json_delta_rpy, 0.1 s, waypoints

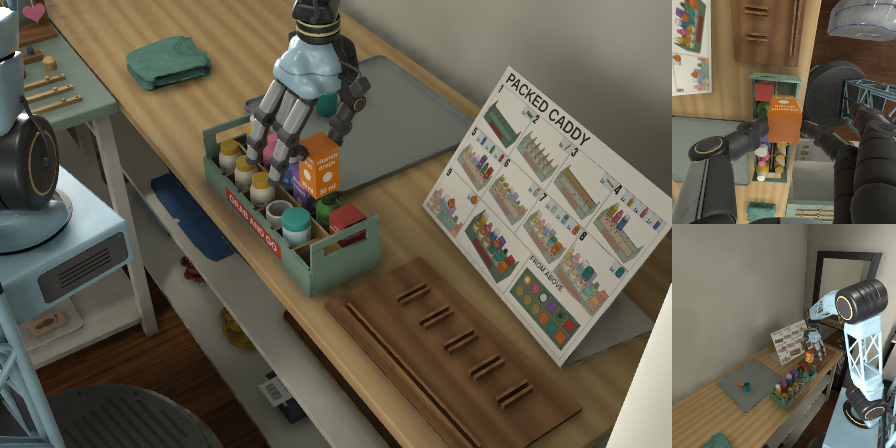R 439 -250 1074, -1 1 -100, -99 14 1, 38, tips 0 -31 175, 30 95 176, 0 30 177, -30 95 176. Base. Camera -223 -967 1778, 52 53 -67, 72 -70 0

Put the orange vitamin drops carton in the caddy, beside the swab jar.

{"arm": {"position": {"x": -10.3, "y": -3.7, "z": -80.6}, "rotation": {"roll": -0.3, "pitch": 0.5, "yaw": -0.8}, "grip": 0.15, "thumb": {"thumb_x": 0.0, "thumb_y": 23.3, "thumb_z": -8.5}, "index": {"index_x": 0.0, "index_y": 0.8, "index_z": -0.5}, "middle": {"middle_x": 0.0, "middle_y": -36.1, "middle_z": -14.2}, "ring": {"ring_x": 0.0, "ring_y": 0.8, "ring_z": -0.5}}}
